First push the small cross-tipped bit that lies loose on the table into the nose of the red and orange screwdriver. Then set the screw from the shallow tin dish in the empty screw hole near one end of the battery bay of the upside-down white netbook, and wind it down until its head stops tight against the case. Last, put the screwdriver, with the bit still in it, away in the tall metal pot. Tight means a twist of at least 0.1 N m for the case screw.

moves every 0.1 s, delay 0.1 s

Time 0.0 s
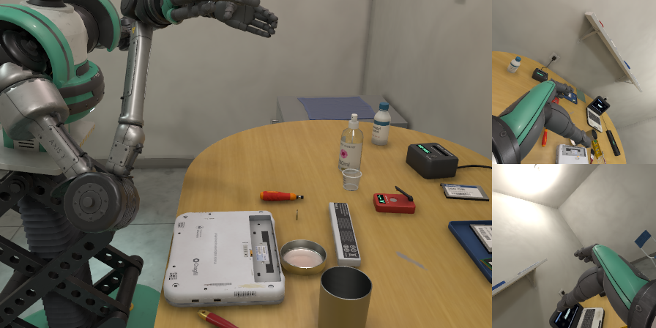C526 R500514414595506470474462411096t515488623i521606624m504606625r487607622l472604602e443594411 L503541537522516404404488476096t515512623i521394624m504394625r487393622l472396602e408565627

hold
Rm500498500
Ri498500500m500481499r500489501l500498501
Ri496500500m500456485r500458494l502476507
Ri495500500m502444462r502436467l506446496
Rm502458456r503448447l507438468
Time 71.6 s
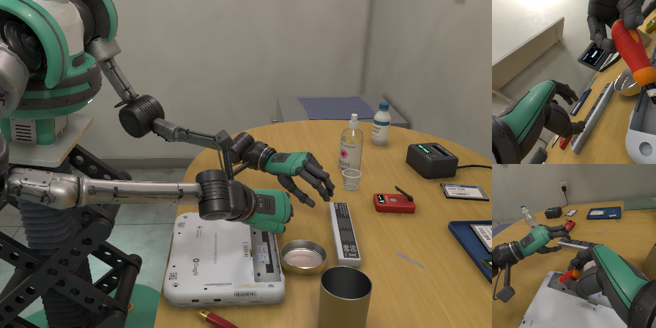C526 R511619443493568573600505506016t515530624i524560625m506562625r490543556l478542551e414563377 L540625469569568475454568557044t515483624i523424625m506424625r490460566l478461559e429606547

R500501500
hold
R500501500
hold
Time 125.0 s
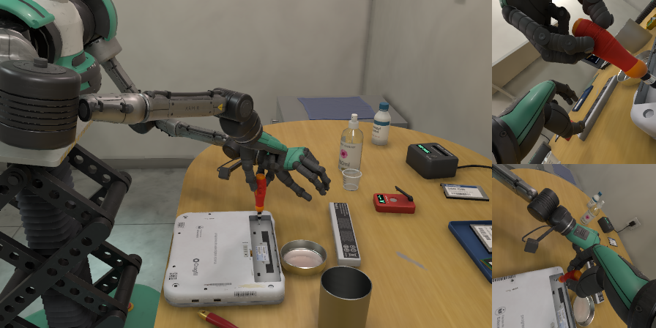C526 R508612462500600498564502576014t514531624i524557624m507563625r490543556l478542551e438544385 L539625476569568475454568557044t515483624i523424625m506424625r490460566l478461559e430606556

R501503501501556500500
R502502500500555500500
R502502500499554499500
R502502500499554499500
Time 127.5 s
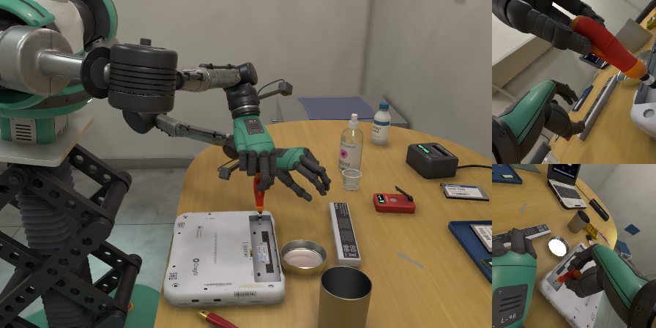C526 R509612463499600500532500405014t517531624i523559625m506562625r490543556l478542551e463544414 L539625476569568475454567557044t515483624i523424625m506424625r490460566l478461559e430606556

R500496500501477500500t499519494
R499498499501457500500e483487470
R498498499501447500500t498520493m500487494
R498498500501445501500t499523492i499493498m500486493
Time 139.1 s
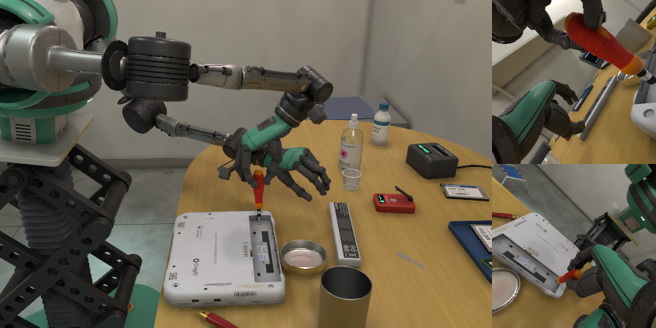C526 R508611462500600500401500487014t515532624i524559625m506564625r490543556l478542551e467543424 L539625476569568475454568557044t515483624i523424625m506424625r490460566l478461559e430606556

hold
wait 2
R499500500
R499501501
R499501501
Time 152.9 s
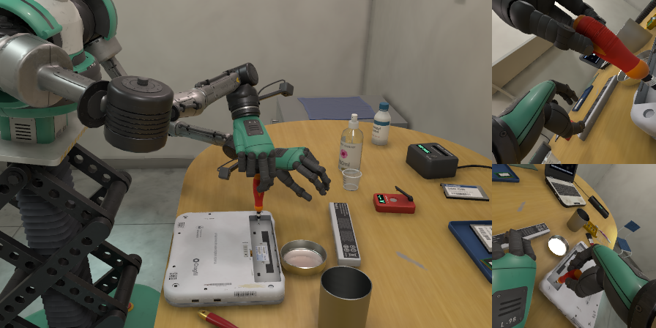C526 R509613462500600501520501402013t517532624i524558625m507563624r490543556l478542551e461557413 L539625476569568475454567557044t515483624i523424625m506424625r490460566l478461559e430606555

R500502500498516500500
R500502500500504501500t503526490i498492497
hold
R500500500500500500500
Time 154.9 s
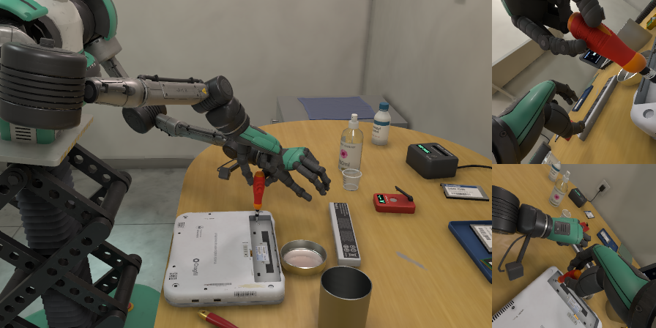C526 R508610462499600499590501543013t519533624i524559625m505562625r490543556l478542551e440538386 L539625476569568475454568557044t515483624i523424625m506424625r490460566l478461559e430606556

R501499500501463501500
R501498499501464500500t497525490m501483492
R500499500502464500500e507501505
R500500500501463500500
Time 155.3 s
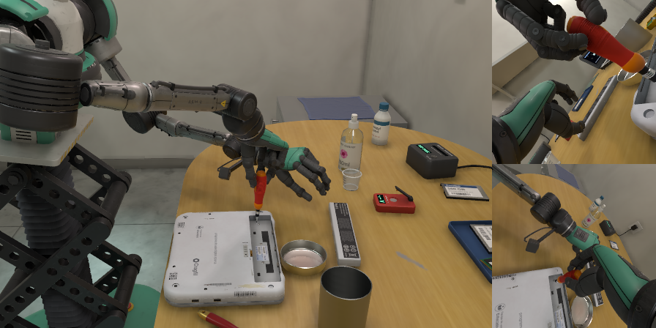C526 R508610462499600499555501583013t518532624i524559625m506563625r490543556l478542551e438539385 L539625476569568475454567557044t515483624i523424625m506424625r490460566l478461559e430606556

R501498500501458500500
R499500500501452501500
R500499501502448500500e529509526
R500499501501446500500
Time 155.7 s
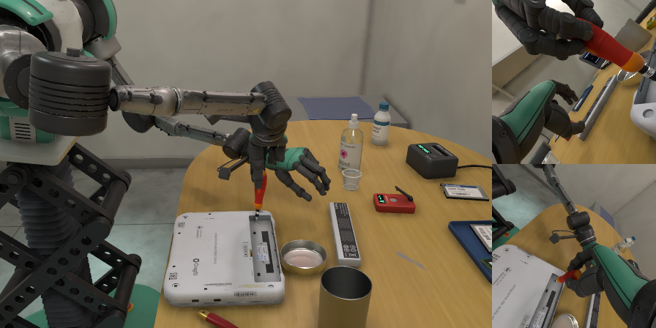C526 R508611462499600499495501600013t516532624i524558625m507563625r490543556l478542551e445542391 L539625476569568475454567557044t515483624i523424625m506424625r490460566l478461559e429605555

R501499500501446500500
R500500499500446500500e531503542
R500501499500446500500
R500500500499446500500e524499543
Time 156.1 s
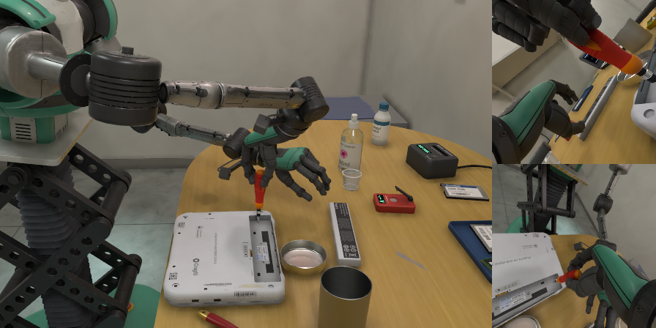C526 R508611462500600501432499573013t516532624i524558625m508563625r490543556l478542551e459545406 L539625476569568475454567557044t515483624i523424625m506424625r490460566l478461559e430606555

R500501500499446500500
R501500499499446500500e513495534
R500500499499460500500
R500499499499481500500
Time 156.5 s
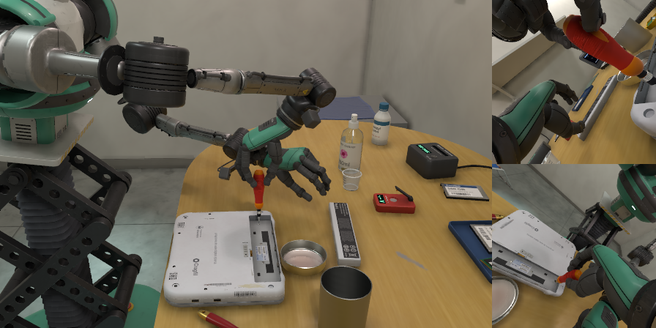C526 R508611462499600501400499503013t516532624i524558625m508563625r490543556l478542551e467544422 L539625476569568475453567557044t515483624i523424625m506424625r490460566l478461559e430606556

hold
Rt498517494i500498499m498485493
hold
hold
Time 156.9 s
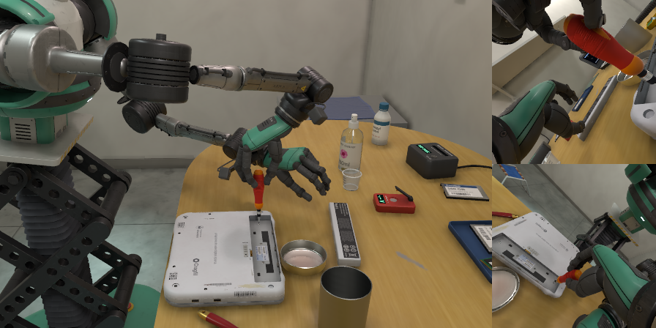C526 R508611462499600501401499487014t515532624i524558625m507563625r490543556l478542551e467544425 L539625476569568475454567557044t515483624i523424625m506424625r490460566l478461559e430606555

R499501502
R499503503
hold
R500500501
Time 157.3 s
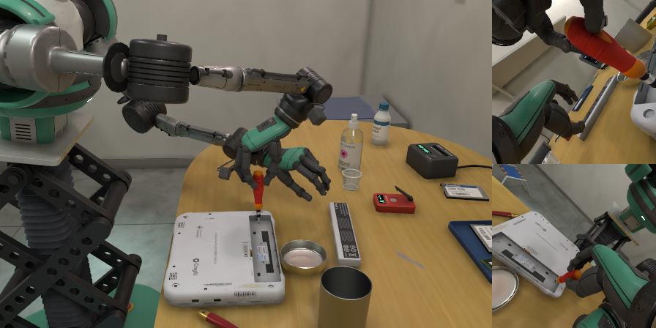C526 R508612463499600500401499487014t515531624i524558625m506563625r490543556l478542551e467544425 L539625476569568475454568557044t515483624i523424625m506424625r490460566l478461559e430606556

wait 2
R500500501
R500501502
hold
R500501501
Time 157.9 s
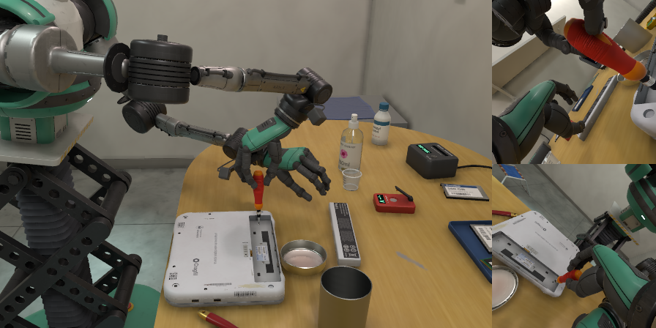C526 R508612463499600500401499487014t515531624i524558625m506563625r490543556l478542551e468544426 L539625476569568475454567557044t515483624i523424625m506424625r490460566l478461559e430606556

R500501500
R500501500
hold
hold
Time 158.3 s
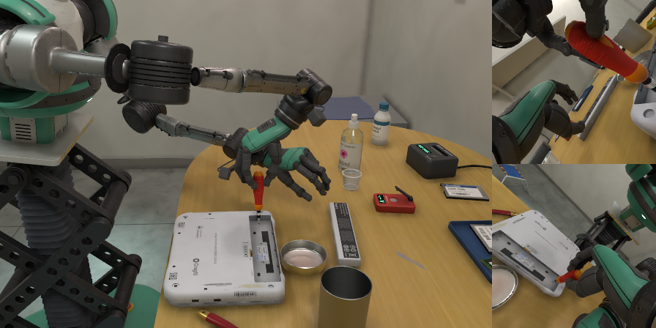C526 R508613464499600500401499487014t515531624i524558625m506563625r490543556l478542551e468545426 L539625476569568475454568557044t515483624i523424625m506424625r490460566l478461559e430606556

hold
Rt499519493i499497499
R500501500
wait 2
Rt500523491i499495498m499483491
Rt500525491i499494498m499482491
R500502500500504500500t500526490
R499502500499521499500
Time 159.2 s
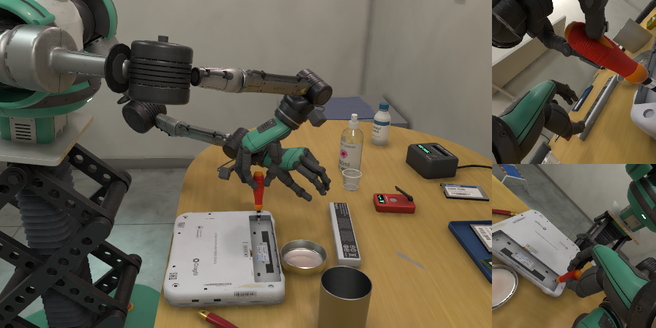C526 R508613464499600500401499487013t515532624i524558624m506563625r490543556l478542551e468545426 L539625476569568475454568557044t515483624i523424625m506424625r490460566l478461559e430606556

R499502500499540499500
R499502499500551500500
R499502499500553500500
R498502499500553500500t504525490m500480490
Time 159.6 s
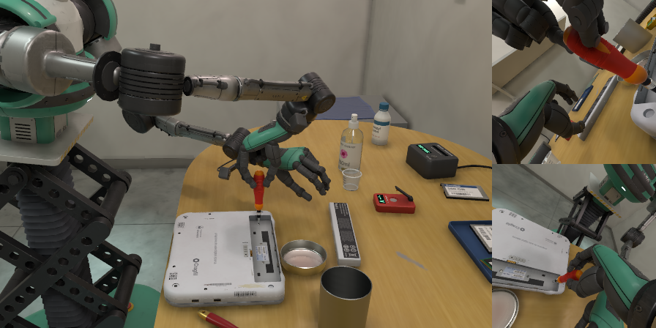C526 R508613464500600499406500535013t513532624i524557624m506564625r490543556l478542551e465547418 L539625477569568475454568557044t515483624i523424625m506424625r490460566l478461559e430606556

R498502499500553500500
R499502499500554500500
R499502498500554500500t506526490i498497499
R499502498500554500500
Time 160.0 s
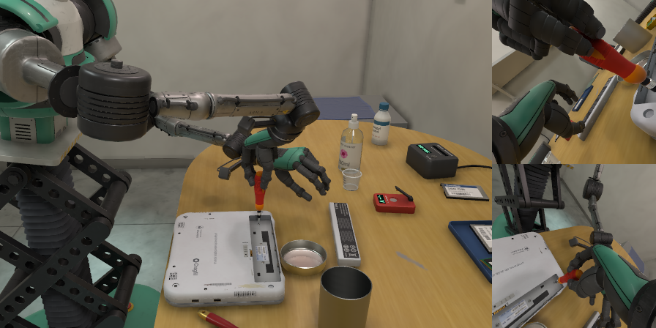C526 R508613464500600499457501590013t511532623i524556624m510564625r490543556l478542551e454548400 L539625476569568475454568557044t515483624i523424625m506424625r490460566l478461559e430606556

R499503498500554500500t509526490
R500503498500553500500
R500503497499553500500
R499503497498551498500t509527489i499497499
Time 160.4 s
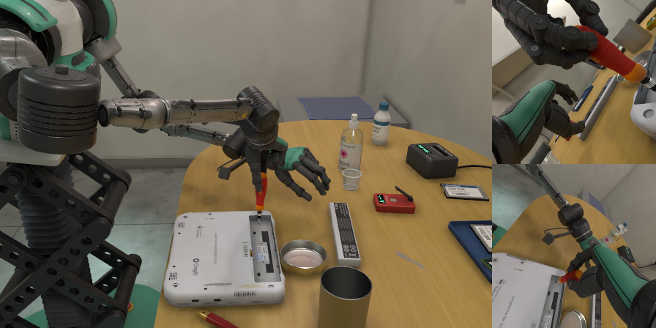C526 R508613463499600499533501595013t511532624i523556624m510564624r490543556l478542551e441546387 L539625476569568475454568557044t515483624i523424625m506424625r490460566l478461559e430606556

R499503497499551498500
R500502499500555500500
R501502499501556500500t509527489
R501503500500555499500
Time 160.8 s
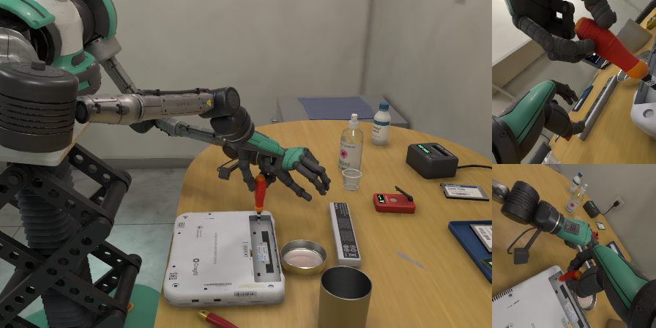C526 R508613462499600499589501546014t515531624i524557624m509563624r490543556l478542551e437545385 L539625476569568475454568557044t515483624i523424625m506424625r490460566l478461559e430606556

R501502500499554499500
R500502500499554500500t502526489i499494498m496481491
R500502499499554500500
R500502500498553500500
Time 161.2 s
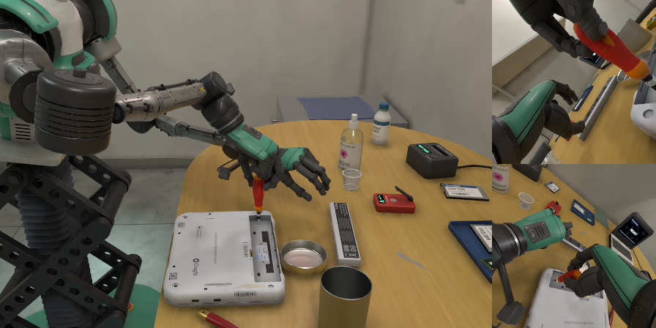C526 R509613462499600501595501470014t519532624i524559625m508562624r490543556l478542551e448549393 L539625476569568475454568557044t515483624i523424625m506424625r490460566l478461559e430606555

R501502501498553500500t500525490i498493498m500483492
R501501501498553500500
R500502501499553501500
R500502500499552501500
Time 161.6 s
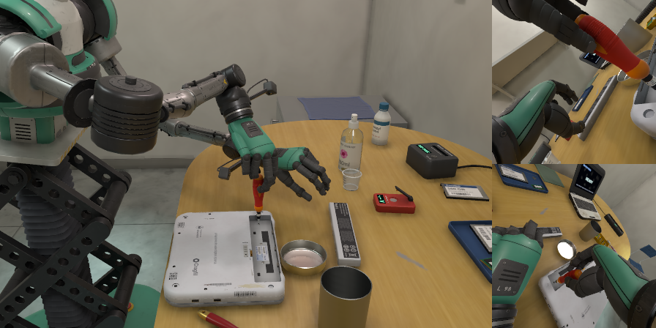C526 R509613462500600501556501417012t519533623i524559625m504562624r490543556l478542551e459556409 L539625476569568475454567557044t515483624i523424625m506424625r490460566l478461559e430606555

R500502500498536500500t499524490
hold
R499502500500504500500t498522492i499494498m501483492
Rt499524491i499493498
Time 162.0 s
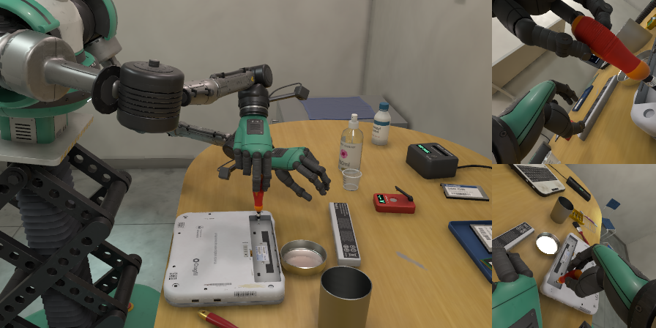C526 R509613463500600500499500400012t518533623i523558625m505562624r490543556l478542551e465552419 L539625477569568475454568557044t515483624i523424625m506424625r490460566l478461559e430606555

hold
R500500500
R500500500500493501500
R500501499500486501500t499526490i498495498m498482491e499488494
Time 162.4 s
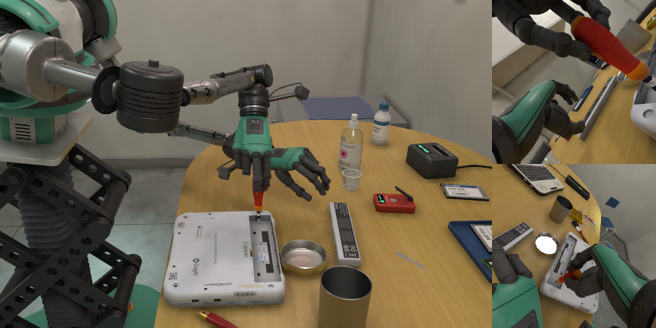C526 R509613463500600500497500400013t517531624i524558625m507563624r490543556l478542551e465552419 L539625476569568475454568557044t515483624i523424625m506424625r490460566l478461559e430606555

R499500499500488500500t499524491i499496498m498483492e500484495
R499498499500494500500t499523491
R500497500500482500500t498518494i500499500m498486494e496488490
R500497500500462500500i499499500
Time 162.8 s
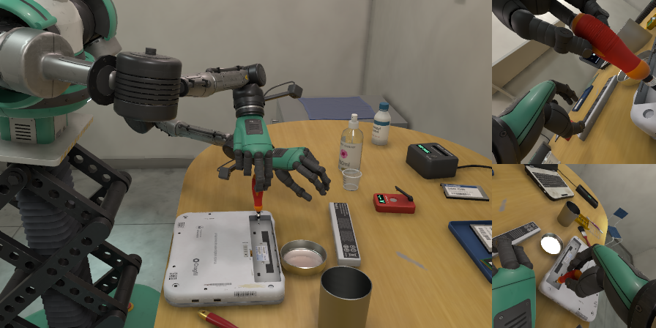C526 R509613463499600500512500401013t517532624i524558625m507563624r490543556l478542551e464547417 L539625476569568475454567557044t515483624i523424625m506424625r490460566l478461559e430606556

R499497499501450500500t498519493i499498499m499485493
R498498499501447501500t499522492i499495498m500484492e478487463
R499497500501446500500t499524491i499494498m500483492
R499498501501447500500t499526490m499482491e469491462
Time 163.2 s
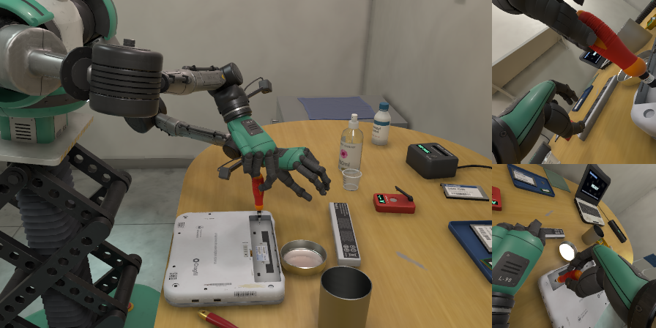C526 R509612462499600500570501429014t517532624i524558625m506563624r490543556l478542551e458541405 L539625476569568475454568557044t515483624i523424625m506424625r490460566l478461559e430606556

R499498501501447500500
R499498501501447500500
R499499500501449500500e470497475
R500499500502451501500
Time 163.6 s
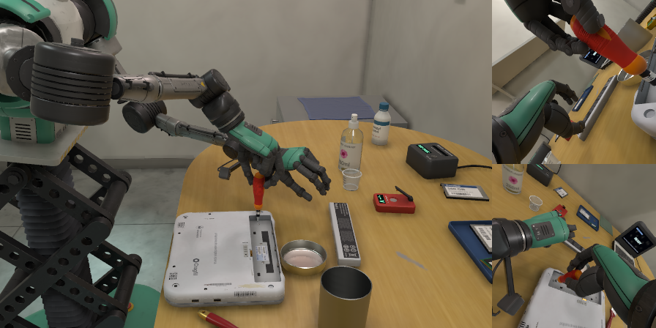C526 R508611463499600499600501500012t517533624i524557625m504563624r490543556l478542551e445539390 L539625476569568475454568557044t515483624i523424625m506424625r490460566l478461559e430606556

R501499500502455501500
R501499500502460500500
R501499500502464500500t498524490
R501499500501465500500
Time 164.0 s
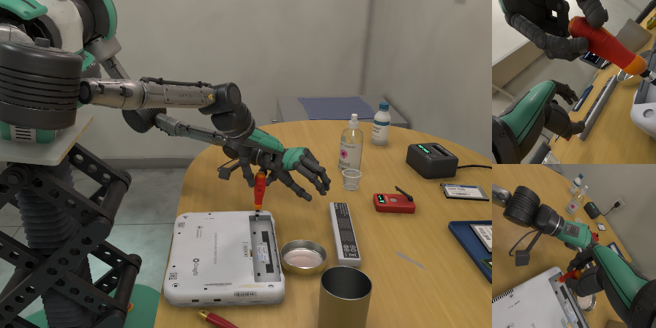C526 R508611463499600499583502556012t517533624i524557625m504563624r490543556l478542551e438538385 L539625476569568475454567557044t515483624i523424625m506424625r490460566l478461559e429605555

R501499500501464500500e509502506
R500499500501463500500
R501498500501458500500
R500499501501451500500e524511520
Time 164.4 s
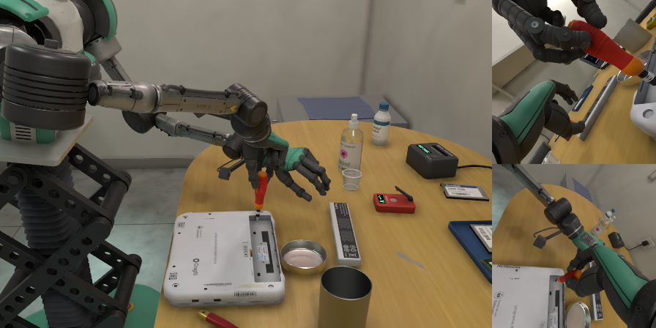C526 R509611462500600499538501593012t517533624i524557625m504563624r490543556l478542551e441539387 L539625476569568475453567557044t515483624i523424625m506424625r490460566l478461559e430606555

R500499501501447501500t497524490
R500499501501446501500e532507534
R500500500501446500500
R501500500501446500500e530503542
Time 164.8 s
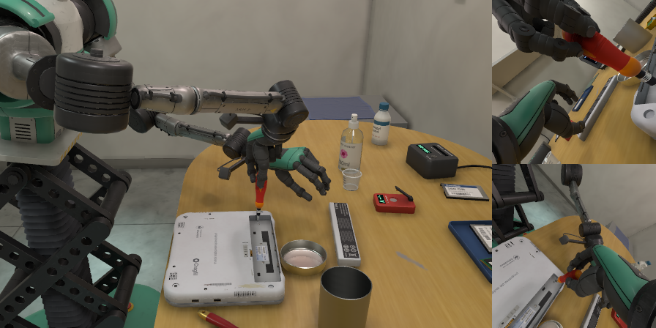C526 R508611463499600500465500594012t516533624i524557625m504563625r490543556l478542551e453544398 L539625476569568475454567557044t515483624i523424625m506424625r490460566l478461559e430605555

R500500500500446500500
R500500500499447500500
R500501500499447500500t496524490e518498540
R500501499499446500500
